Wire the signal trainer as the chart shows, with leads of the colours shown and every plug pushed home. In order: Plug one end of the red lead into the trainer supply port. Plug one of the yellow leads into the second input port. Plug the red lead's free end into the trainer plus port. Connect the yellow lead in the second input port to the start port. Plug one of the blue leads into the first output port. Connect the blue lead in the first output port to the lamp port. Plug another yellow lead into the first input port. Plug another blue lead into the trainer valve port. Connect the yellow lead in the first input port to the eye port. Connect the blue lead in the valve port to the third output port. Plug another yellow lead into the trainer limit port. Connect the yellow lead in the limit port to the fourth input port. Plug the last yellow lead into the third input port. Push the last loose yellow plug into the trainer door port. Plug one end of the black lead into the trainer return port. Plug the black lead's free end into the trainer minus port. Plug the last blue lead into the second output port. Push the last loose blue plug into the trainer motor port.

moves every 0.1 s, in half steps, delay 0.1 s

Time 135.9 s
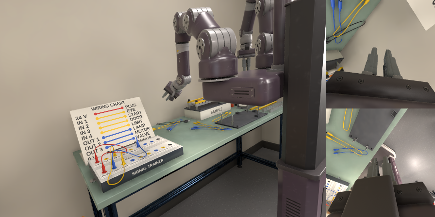C513 R629522536500600500599500484013e624417484 L502548531452551571425434497018e533452470

L550500499506490481500
L522498498
L504498498
hold
hold
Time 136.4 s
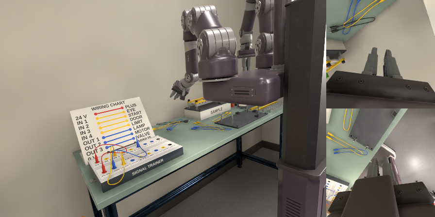C513 R629522536500600500599500484013e624417484 L509548531453553570420440492018e538452470

hold
hold
L500498496
L497498494
hold
hold
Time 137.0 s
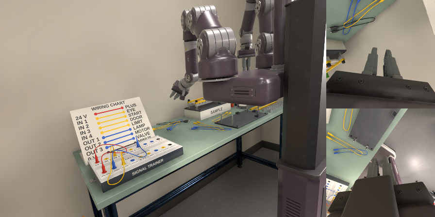C513 R629522536500600500599501484013e624417484 L509548531453553570420440492018e538451470

hold
B503499500
B511494500
B523488500
B535483500
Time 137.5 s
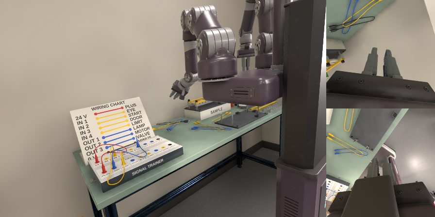C513 R629522538499600501599501484013e624417487 L509548533453553571420440492018e538451472

B545479500
B551475499
B555473499
B555473500
B552474500
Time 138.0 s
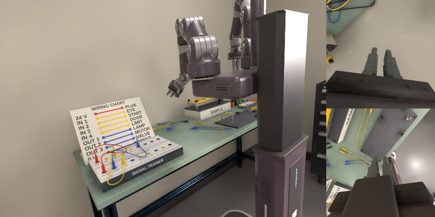C513 R624523572500600500599500483013e619417520 L503549567453554570420440493018e532451505

B547477499
B539481499
L499496492 B528486500
B516492500
hold
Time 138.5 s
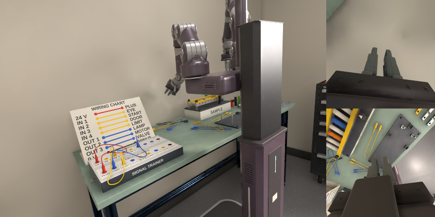C513 R620523592500600500599500483013e616417539 L500549587453554570420440493018e529451525

hold
hold
hold
hold
hold
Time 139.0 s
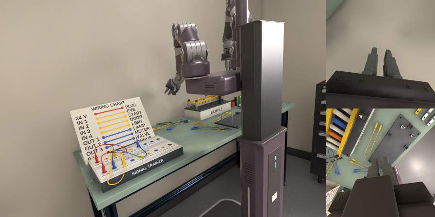C513 R621522591500600500599501483013e616417540 L500548586453553571420440493018e529451525

hold
hold
hold
hold
L516504497501496494500
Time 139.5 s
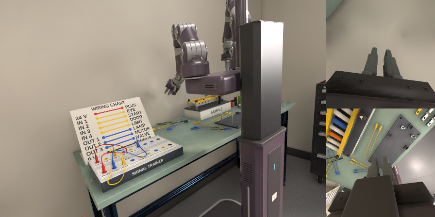C513 R621522591500600500599501483013e616417540 L500548586453553571420440493018e529451525

L535510493503492488500
L563520484506484479500
L586528478509480471500
L596538471509478467500
L593546467509476467500
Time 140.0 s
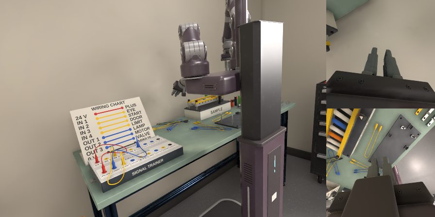C513 R621522591500600500599500483013e616417540 L516554583455558568413456479018e539453526

L587554464507478469500
L584560458505478469500
L582566452505478469500
L580568450505478469500
L574570449505480471500
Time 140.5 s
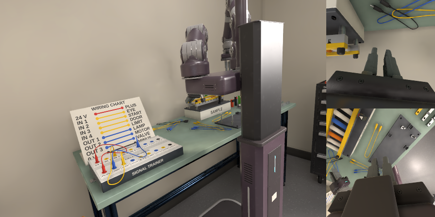C513 R621522591500600500599500483013e615417540 L541572571458567561412486455018e562465525

L564572452504482476500
L545572464502488484500
L528568477501494490500
L513554489499498494500
L502536496
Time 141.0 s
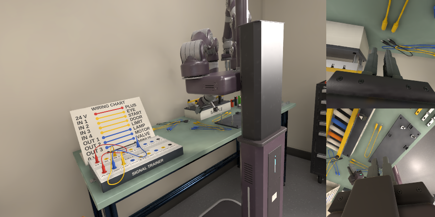C513 R621522591500600500599501483013e615417540 L552590564461571558416499445018e572480524

L498518498
hold
hold
hold
L500514498
L498532498500498498500
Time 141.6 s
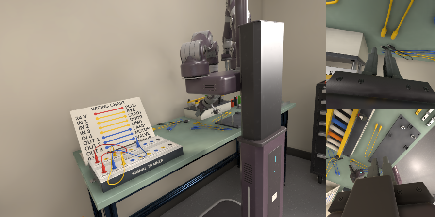C513 R621522591500600500599501483013e615417540 L552593564462572558416499446018e572484524

L498542498
L498542496
L498534496500500500500
L498520496
L500508498
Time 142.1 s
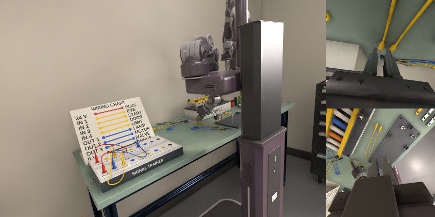C513 R621522591500600500599501483013e615417540 L552603564461572558417499445018e572492525

L500502498
hold
hold
L498502500
L498508500
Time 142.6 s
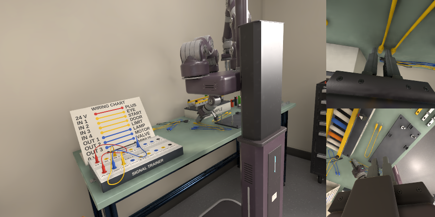C513 R621522591500600500599501483013e615417540 L552605564461572558417499445018e572494525

L498508498
L500504498500500500482
hold
hold
hold
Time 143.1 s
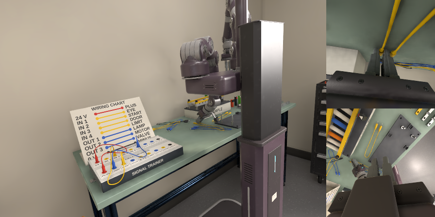C513 R621522591500600500599501483013e615417540 L552606564461572558417499445011e571495525

L500496498
L498484498
L498468496
L495446494
L489432493500502502500
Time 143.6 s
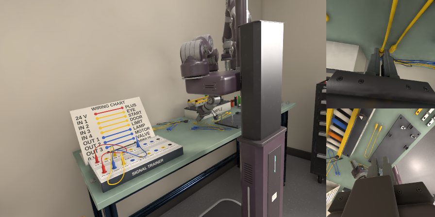C513 R621522591500600500599501483013e615417540 L551599563462572558416500445011e571489525

L469426491496506504500
L447428487491508507500
L426436483487512509500
L412442478485516513500
L409448472485518513500
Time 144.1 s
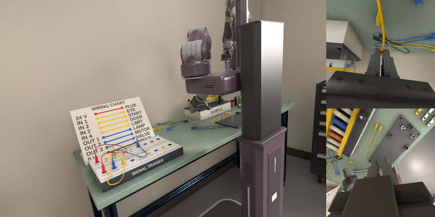C513 R621522591499600500599501483013e615417540 L539583560463575556412492453011e562473526

L411454468483518514500
L408456460481520516500
L407458452481522516500
L406464442479524516500
L408472436476526518500
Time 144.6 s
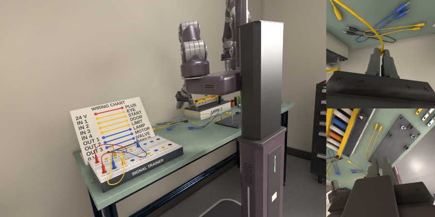C513 R621522591499600500599501483013e616417540 L515571550464579550407474474011e538458525

Re500502500 L411480432476528520500e406476481
L417488429476528520500
L420494421472530521500
L422498413468534523500
L425500411466538525500
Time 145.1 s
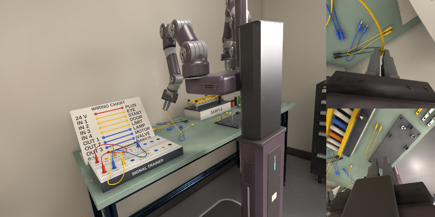C513 R621522591499600500599501483013e616417540 L493567532463584541411456509011e513451518

L427500410466538527500
L429500410464540527500
L427500408461544530500
L425498409459544530500
L427498408461542530500
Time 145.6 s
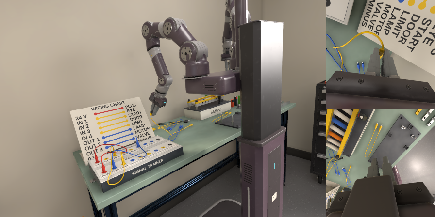C513 R621522591499600500599501483013e616417540 L471567506455585528440449561011e486451499

L429498410462540528500
L432496412464538525500
L433496410466536525500
L435496404468536525500
L440496399470534523500
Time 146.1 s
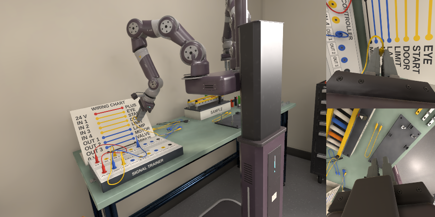C513 R620522591499600500599501483013e616417540 L455567485446581520475461589011e474452480

L448496398472530521500
L461494401474526519500
L467492407477524516500
Re500498500 L479490428483518512500e537498426
Re500496500 L489492447489512509500e564496458
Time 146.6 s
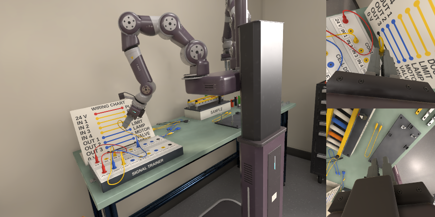C513 R620522591500600500599500483013e616417540 L442566458437575518507482598010e473453446

Re500496500 L496492458491508507500e570498473
Re500496502 L496492460490508505500e560498478
Re500496502 L494492458490510505500e550502477
Re500496502 L492494440489514507500e549508467
Re500496502 L491498421485516509500e548516455
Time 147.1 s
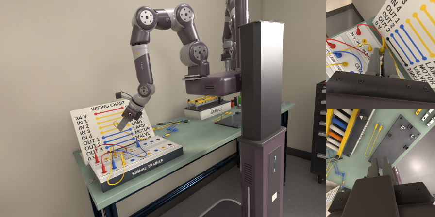C513 R621522591500600500599500483013e616417540 L440564447434573518517491598010e486454440

Re500496502 L488510431487514509500e531528463
Re500496502 L484526457490508505500e508538479
Re500496502 L484532483494504503500e495538492
Re500498504 L488528499e492532501
L492516505
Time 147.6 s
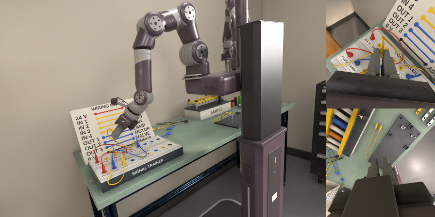C513 R620522591500600500599500483013e616416541 L436571435432571519527500596010e492463432

hold
L502500502
hold
hold
hold
hold
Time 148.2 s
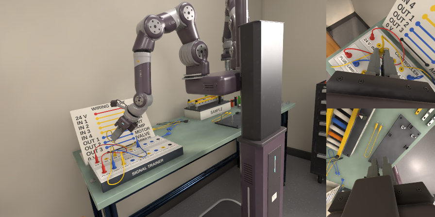C513 R620522591500600500599500483013e616416541 L436571435432571518526501596010e491464433

L502500502
hold
hold
L490510503500500502500
L478522506502500504500
L469532509503500506500
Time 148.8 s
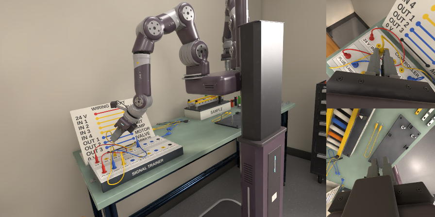C513 R621522591500600500599501483013e616416541 L434574436431570519526500596010e489467433

L461538510501498508500
L457544510501498508500
L457544512501500508500
L467540509501500506500
L478536506500498504500
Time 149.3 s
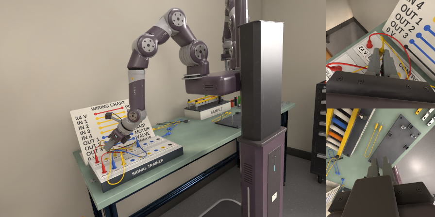C513 R620522591500600500599501483013e616416541 L423586439427565520526500596011e483482435

L490528503
L496518500
L500510500
L500504500500500500500
hold
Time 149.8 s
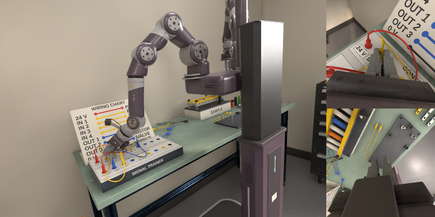C513 R621522591500600500599501483013e616416541 L422590439426564519525500597011e482487435

L500500500
hold
hold
L498504500
L498508498
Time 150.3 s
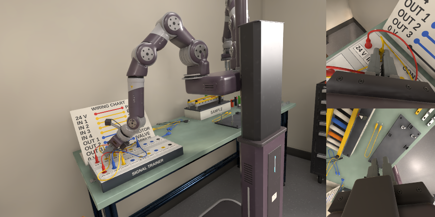C513 R621522591500600500599500483013e616416541 L421590439426564519525500597011e482487435

L500510498
L500514500
L500516502
L500518502e502518504
Re500502496 L500518502e506518503
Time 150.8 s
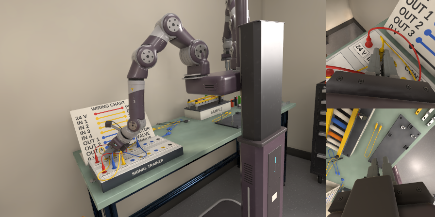C513 R621522591499600500599501483013e616416541 L421592439425563519526501597011e482490435

L498500500500500500500e500498500
hold
hold
hold
hold
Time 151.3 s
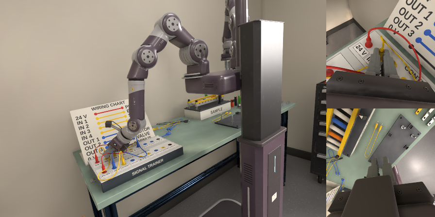C513 R621522591500600500599500483013e616415542 L421592439425563520526500597011e482489434

hold
L500500500
L500500500500500500510
L500500500500500500507
hold
